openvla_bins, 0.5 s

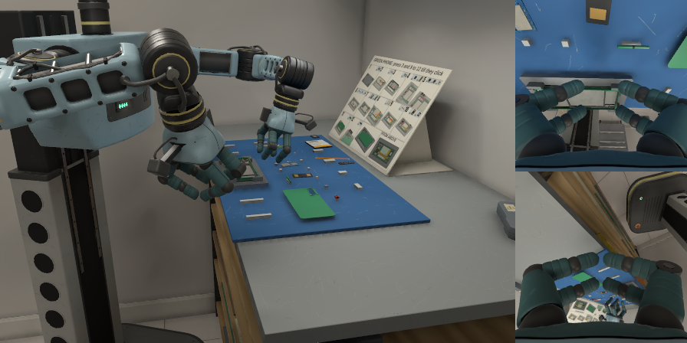R -76 36 688, 16 78 60, -91 -13 40, 4, tips 19 -10 109, 19 10 109, -19 9 109, -19 -10 109. L 24 -28 1105, -29 92 27, 20 33 -92, 36, tips 19 26 111, 19 -27 111, -19 -26 111, -19 26 111. Base. Camera 401, -1 -94 -33

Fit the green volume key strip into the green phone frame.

128 128 128 128 128 128 9 128 128 128 128 128 128 128 128 128 128 128 128 141 138 118 127 127 129 84 128 128 128 128 128 128 128 128 128 128 128 128 128 128 128
